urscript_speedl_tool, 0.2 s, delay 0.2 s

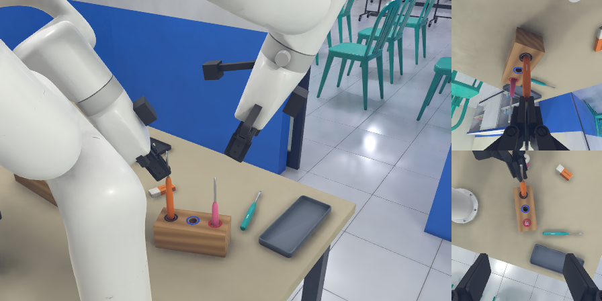R 34 303 599, -36 93 12, 32 0 95, 89. L -121 375 631, 49 87 10, -20 0 98, 3. Camera 549, 0 48 88, 100 -1 0

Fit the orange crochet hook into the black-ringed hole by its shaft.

speedl(in_tool([0.000, 0.000, 0.000, 0.00, 0.00, 0.00]), a=5) # right
rq_move(0) # right
speedl(in_tool([0.013, 0.000, 0.020, 0.00, 0.00, 0.00]), a=5) # left
rq_move(255) # left
